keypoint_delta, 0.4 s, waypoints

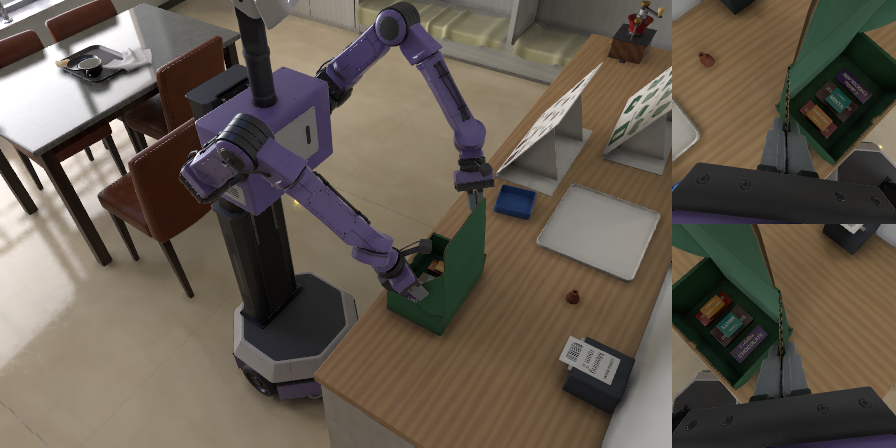R 141 994 757, 53 84 7, 28 -10 -95, 7. L 320 994 1006, 11 85 -52, -99 10 -4, 7. Base. Camera 1174, -4 71 71, 100 6 0

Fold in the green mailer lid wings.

R481526590532472402500475416 L407527491605471500582474525 B500500500
